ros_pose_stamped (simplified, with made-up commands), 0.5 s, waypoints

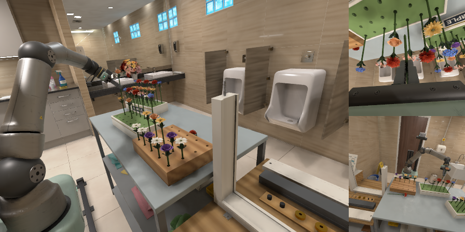R 508 455 403, 68 -17 -71, 25 97 0, 4. Base. Camera 195 -581 566, 52 78 -35, 81 -58 -10
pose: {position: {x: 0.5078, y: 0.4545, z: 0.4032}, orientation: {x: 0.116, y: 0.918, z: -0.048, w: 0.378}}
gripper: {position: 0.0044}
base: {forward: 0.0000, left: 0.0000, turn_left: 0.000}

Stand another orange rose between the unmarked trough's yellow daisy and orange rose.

pose: {position: {x: 0.5266, y: 0.4741, z: 0.2860}, orientation: {x: -0.023, y: 0.913, z: 0.014, w: 0.406}}
gripper: {position: 0.0000}
base: {forward: 0.0000, left: -0.0001, turn_left: 0.000}
